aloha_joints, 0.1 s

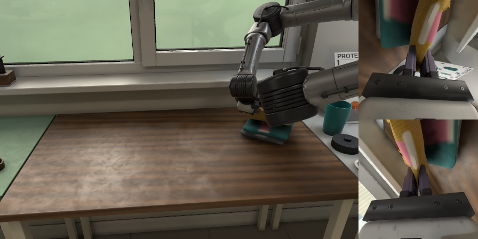R joints 78 27 -116 99 82 -105 -78, 407 -220 123, -29 -64 -71, 29 65 -70, 8. L joints 70 4 -113 103 49 -30 109, 305 -190 122, -9 -69 -72, -11 -71 70, 12. Torso joints 499. Base. Camera 500 793 584, 16 -87 -46, -98 -18 -1
[1.215, 0.066, -1.967, 1.805, 0.862, -0.526, 1.898, 0.13, 1.361, 0.474, -2.029, 1.733, 1.437, -1.826, -1.361, 0.08, 0.499, 0.000, 0.000, 0.000]

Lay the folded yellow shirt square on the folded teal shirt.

[1.184, 0.095, -1.976, 1.790, 0.844, -0.470, 1.870, 0.07, 1.337, 0.436, -2.036, 1.682, 1.434, -1.832, -1.362, 0.06, 0.499, 0.000, 0.000, 0.000]
